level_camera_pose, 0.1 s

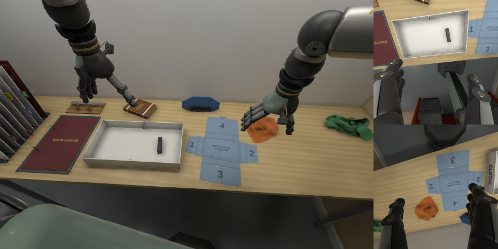R 272 417 352, 0 100 0, -97 0 25, 126, tips 0 -75 145, 23 74 147, 0 74 147, -23 74 147. L -239 316 385, 0 100 0, 97 0 -25, 126, tips 0 76 145, 23 -74 147, 0 -74 147, -23 -74 147. Base. Camera 701, 0 75 66, 100 0 0
R568604338500600500403500525126t500500500i500500500m500500500r500500500 L440579346500600500597500475126t500500500i500500500m500500500r500500500 B500500500

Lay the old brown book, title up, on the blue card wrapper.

R567604339500600500403500525126 L439580347500600500597500475126 B518550455
